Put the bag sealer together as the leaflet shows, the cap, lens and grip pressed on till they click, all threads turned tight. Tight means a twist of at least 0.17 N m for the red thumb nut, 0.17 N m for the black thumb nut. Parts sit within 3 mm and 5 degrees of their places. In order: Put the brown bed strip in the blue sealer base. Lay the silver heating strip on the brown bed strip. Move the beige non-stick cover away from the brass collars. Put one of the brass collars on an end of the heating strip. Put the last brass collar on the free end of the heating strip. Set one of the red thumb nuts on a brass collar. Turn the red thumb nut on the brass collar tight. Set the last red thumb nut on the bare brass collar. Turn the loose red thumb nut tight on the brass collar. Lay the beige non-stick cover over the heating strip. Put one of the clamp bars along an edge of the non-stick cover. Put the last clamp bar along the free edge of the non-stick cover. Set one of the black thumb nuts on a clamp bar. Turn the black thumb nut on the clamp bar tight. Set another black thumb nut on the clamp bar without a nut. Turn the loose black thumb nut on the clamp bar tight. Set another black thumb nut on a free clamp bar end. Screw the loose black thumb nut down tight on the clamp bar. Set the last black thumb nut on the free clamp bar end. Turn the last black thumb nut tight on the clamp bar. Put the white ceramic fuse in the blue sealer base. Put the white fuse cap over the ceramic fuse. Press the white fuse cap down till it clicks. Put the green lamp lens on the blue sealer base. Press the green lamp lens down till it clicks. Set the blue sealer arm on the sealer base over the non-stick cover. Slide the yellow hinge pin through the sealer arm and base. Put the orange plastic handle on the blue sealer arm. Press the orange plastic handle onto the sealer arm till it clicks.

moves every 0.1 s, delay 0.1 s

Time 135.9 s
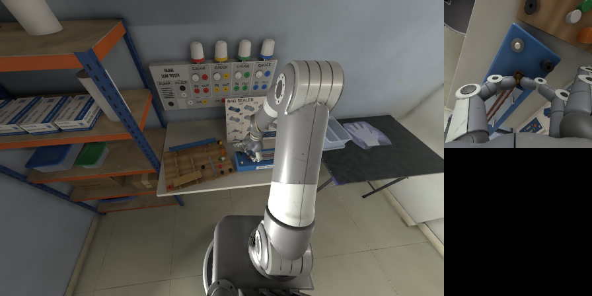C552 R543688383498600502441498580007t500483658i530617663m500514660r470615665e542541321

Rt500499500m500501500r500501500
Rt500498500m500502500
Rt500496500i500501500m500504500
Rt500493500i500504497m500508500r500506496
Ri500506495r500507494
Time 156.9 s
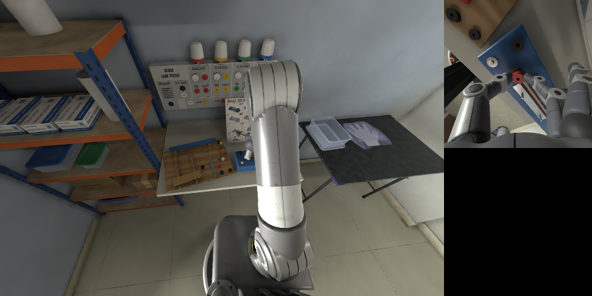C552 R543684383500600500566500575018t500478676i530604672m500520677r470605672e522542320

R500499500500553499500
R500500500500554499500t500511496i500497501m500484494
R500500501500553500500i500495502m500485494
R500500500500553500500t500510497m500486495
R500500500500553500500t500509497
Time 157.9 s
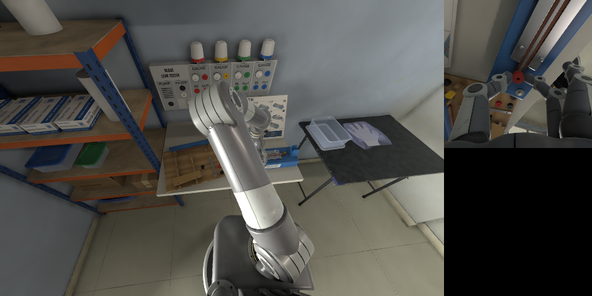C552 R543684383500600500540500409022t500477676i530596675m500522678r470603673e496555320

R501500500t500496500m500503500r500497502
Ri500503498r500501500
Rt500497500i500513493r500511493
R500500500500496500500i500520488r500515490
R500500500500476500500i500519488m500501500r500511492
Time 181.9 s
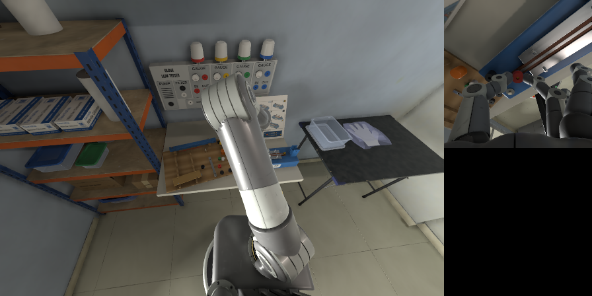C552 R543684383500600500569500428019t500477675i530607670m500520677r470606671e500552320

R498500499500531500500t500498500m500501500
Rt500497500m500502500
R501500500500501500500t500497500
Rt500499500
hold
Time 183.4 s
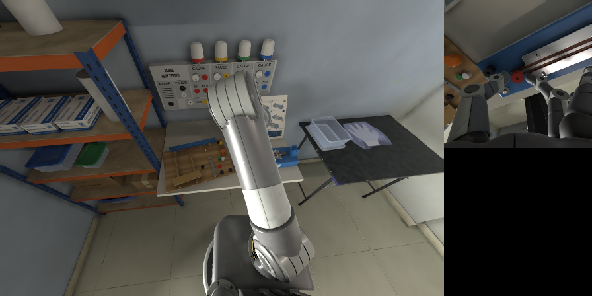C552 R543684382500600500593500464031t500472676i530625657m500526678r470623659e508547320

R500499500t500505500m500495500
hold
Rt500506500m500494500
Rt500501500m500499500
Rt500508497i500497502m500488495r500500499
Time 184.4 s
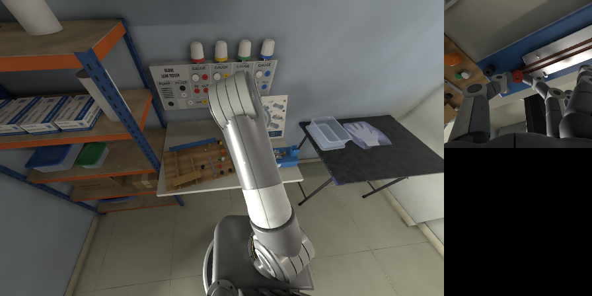C552 R543684382500600500593500463016t500478675i530616664m500518677r470613667e508547320

R500499500500517500500i500492505m500463480r500496503
R500499500500520500500i500492505
R501499500500521500500t500526488i500492505r500498501
R501499500500521500500i500492505
R501499500500519500500
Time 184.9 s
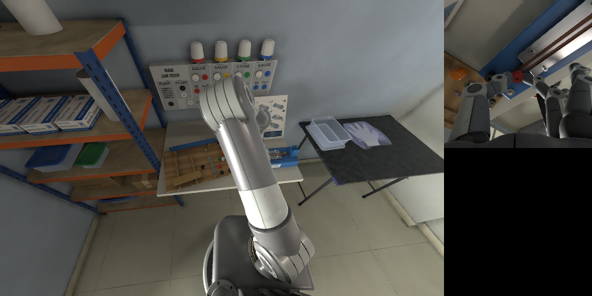C552 R543684382500600500576500436016t500478675i530604672m500518677r470608670e502551320

R501499500500512500500i500496502r500497502
R501499500500505500500r500495503
hold
Ri500498501r500498501
R501499500500503500500r500498501
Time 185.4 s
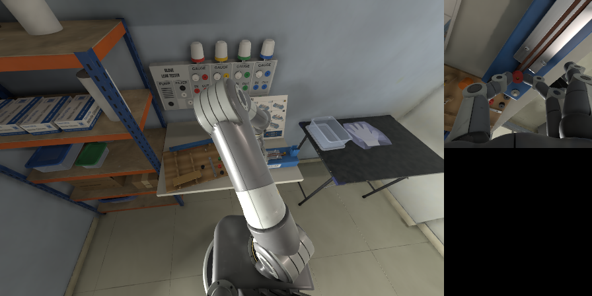C552 R543684383500600500567500426017t500478675i530599675m500518677r470603673e500551320

R501499500500511500500
R501499499500520500500
R501499499500523500500r500498501
R501499499500522500500
R501499500500515500500
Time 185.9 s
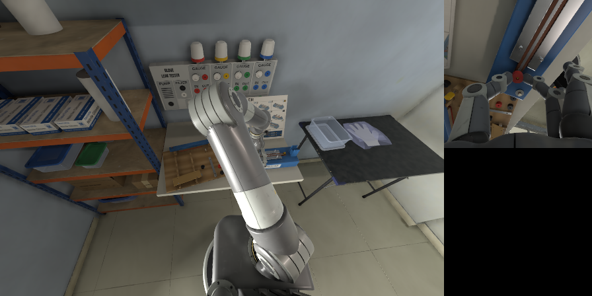C552 R543684382500600499545499411017t500478675i530597676m500518677r470602674e496554320

hold
hold
Rr500498501
Rt500519492m500472487r500499500
R504499500501500500500t500507498m500490497
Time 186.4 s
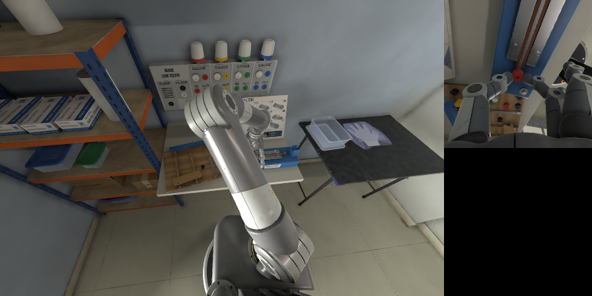C552 R542684382500600499536499407016t500478675i530597676m500518677r470600675e495555320

Rt500499500m500501500r500501499
Rt500498500m500502500
Rt500498500m500503500r500501500
Rt500497499m500503499
Rt500496500i500513492m500505500r500512493
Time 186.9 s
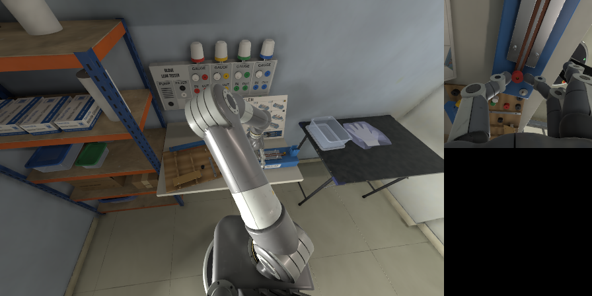C552 R543684383500600500536500407024t500474676i530597676m500522677r470601674e495555320

Rt500495500i500517490r500515490
Rt500497500i500516490m500504501r500518487
Rt500499500i500515489r500513490
Ri500511491r500509493
Ri500509493r500505496
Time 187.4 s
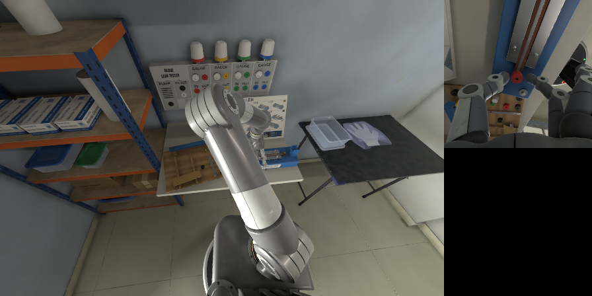C552 R543684382500600500536500407033t500470676i530620661m500527678r470622659e495555320

hold
Ri500502498r500501499
hold
R500500500500496500500t500499500
R500500500500477500500t500503499i500499501m500494498r500500499
R500500500500457500500t500503500i500501499m500497500r500502498
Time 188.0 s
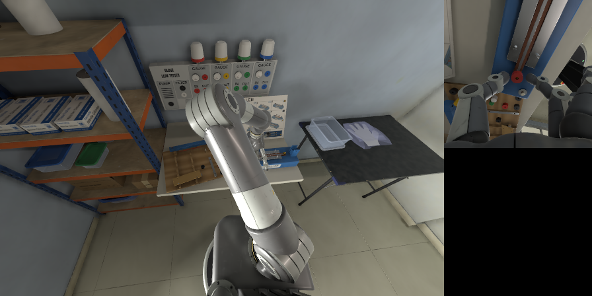C552 R543684382500600500550500414032t500470675i530624657m500526678r470622659e498553320

R501500500500448500500t500509500m500496500r500502498
R501500500500451500500t500503501i500501499m500498501
R500499500500470500500t500504501m500496501
R500500499500492500500t500498500m500496500
R500500500500508500500t500509497i500498502m500488496r500502498
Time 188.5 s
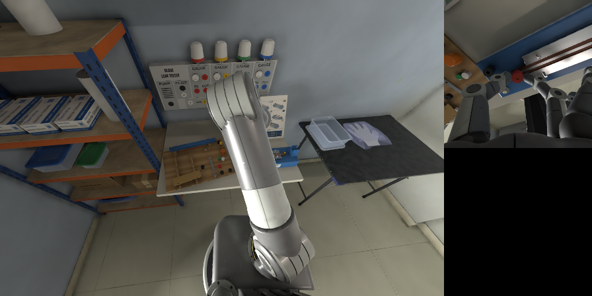C552 R543684383500600500593500464023t500475676i530625657m500521678r470621660e507547320

R500500500500517500500t500523490i500494505m500469484r500499500
R500500500500521500500t500534483i500493506m500455472r500495504
R500499500500521500500t500532484i500492506m500457474r500493505
R501499500500521500500i500492506m500457475r500495504
R501499500500519500500t500531485i500492506r500497502
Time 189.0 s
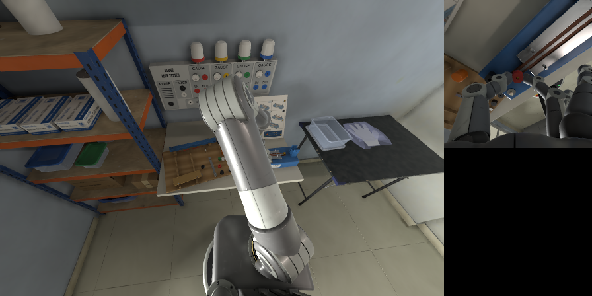C552 R543684382500600500574500432016t500478675i530615664m500517676r470610669e502550320

R501499500500512500500i500492505m500458475r500499501
Rt500530486i500492505m500458476
Ri500492505m500459476r500497502
Ri500492505r500498501
R501499500500502500500i500492504
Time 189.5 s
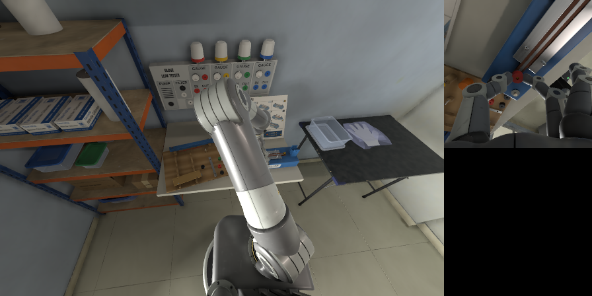C552 R543684382500600500566500425016t500478675i530603672m500517676r470607671e501551320

R501499500500510500500t500529486i500493504r500499501
R501499500500519500500i500494503r500497502
R501499500500523500500
R501499500500522500500r500499500
R500499499500514500500
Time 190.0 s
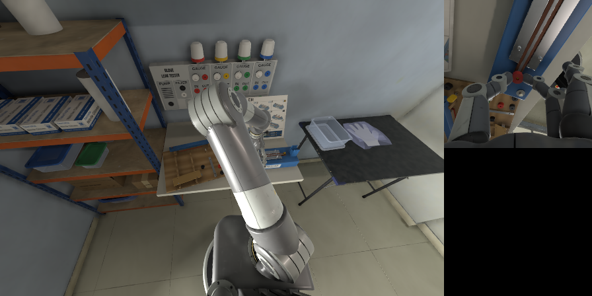C552 R543684383500600499541499409016t500478675i530595676m500518677r470604673e496554320

Ri500499500r500499500
Rr500496502
hold
Rt500523491m500467484
Rt500508497m500488496r500501499
Rt500499500m500501500r500503498
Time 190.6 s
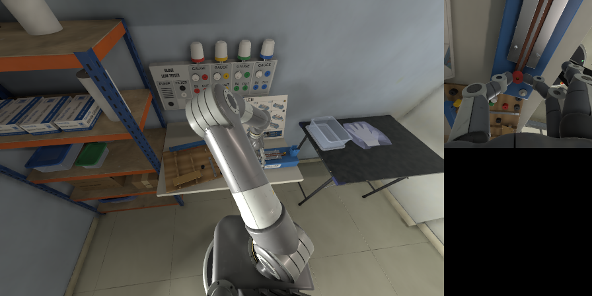C552 R543684383501600499539499408017t500478675i530594676m500518677r470601674e496555320

Rt500498500m500502500
Rt500498500m500503500r500502499
R501500500t500497500m500503500
Rt500498499
Rt500498499
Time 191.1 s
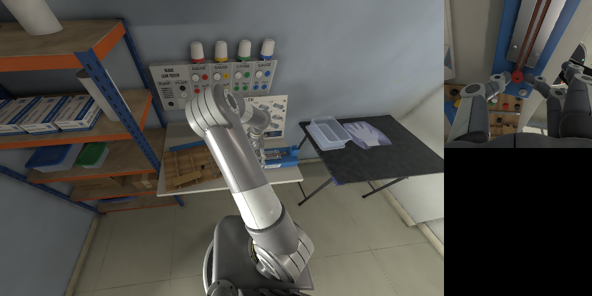C552 R543684382500600499537499407025t500473675i530594676m500522677r470604672e496555320

hold
Ri500511494m500502500r500507496
Rt500499501i500517491m500503500r500514491
Ri500517491r500515489
Rt500499501i500518488m500502500r500511491
Ri500514490m500502501r500508493
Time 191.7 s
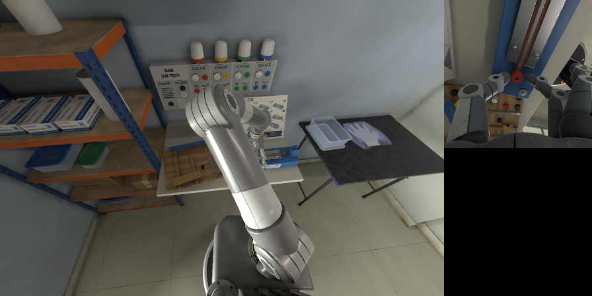C552 R543684383500600499537499407031t500471675i530611667m500525677r470617663e496555320

Ri500510492
Ri500505495
Rr500502499
R500499500i500502498
R500497500
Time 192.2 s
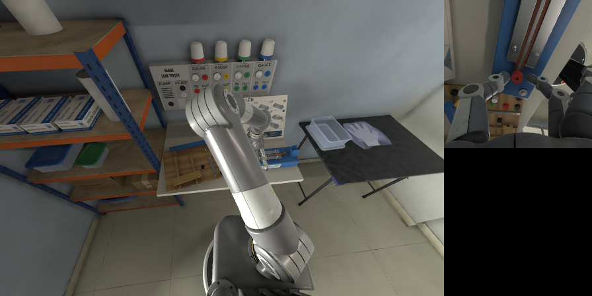C552 R543684383500600499537499407033t500471676i530623658m500527678r470625657e496555320

R499493500500497500500
R496489499500490500500r500502498
R494487499500484500500t500499501
R490487498500476500500
R487488498500469501500t500499500
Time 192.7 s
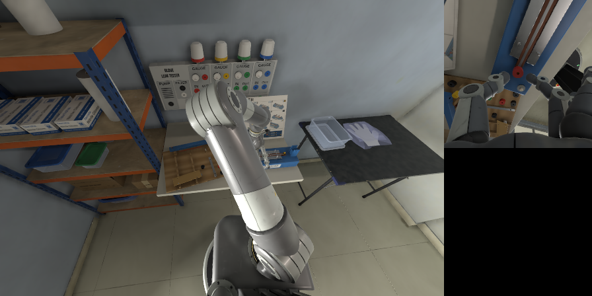C552 R541679382501600500554499416033t500470676i530625656m500527678r470623659e498549316

R484491497500465501500
R483495497500463500500
R482498497500463500500
R481499497500463500500
R481499497500463500500
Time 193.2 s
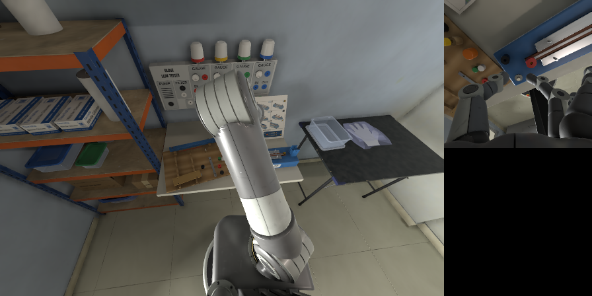C552 R532676381500600500596500471034t500470676i530625656m500527678r470623659e505542310

R480500497500463500500
R480500497500463500500
R480500496500463500500
R481500497500463500500
R481500497499463500500e503497498
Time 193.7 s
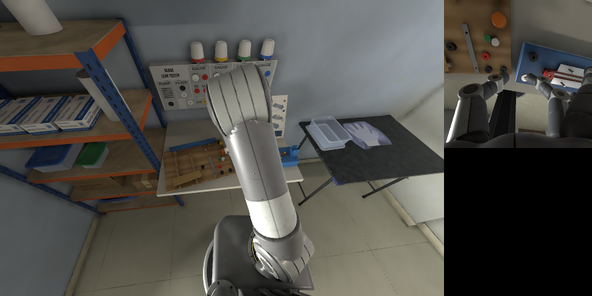C552 R520676379500600500591500542034t500470676i530625656m500527678r470623659e509538308

R481500497499463500500e503498498
R481502497500463501500e505498500
R483505497500463501500e506499502
R484508497500463500500
R485512498500463500500
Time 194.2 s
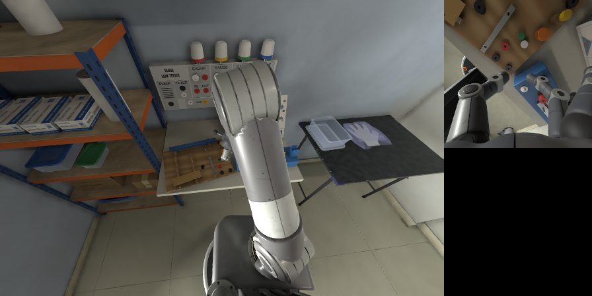C552 R510677377500600500539500592034t500470676i530625656m500527678r470623659e511538308

R486514498500463500500
R487514498500463500500
R488514498500463501500
R488515498500463501500
R488515497500464500500
